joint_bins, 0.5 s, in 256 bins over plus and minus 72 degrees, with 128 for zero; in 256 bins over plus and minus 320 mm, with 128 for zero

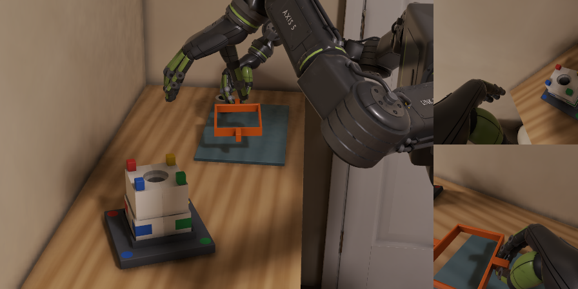R joints 13 57 4 77 89 -71 -13, 473 -455 118, -5 46 -89, 99 11 0, 9, tips 15 33 124, 23 57 125, 6 57 125, -11 43 56, -22 42 51. L joints 106 55 -70 112 80 -97 54, 464 227 409, 0 0 -100, -100 0 0, 96, tips 15 12 123, 21 -106 124, 4 -106 125, -13 -107 122, -28 -104 102. Torso joints 450. Base. Camera 327 1281 823, 10 -90 -43, -99 -12 0

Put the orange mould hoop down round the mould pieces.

151 117 108 141 115 126 151 0 128 128 128 128 128 128 128 128 128 128 128 128 128 128 128 128 128 128 128 128 128 128 255 128 128 128 128 128 128 128 128 128 128 128 128 128 128 128 128 128 128 128
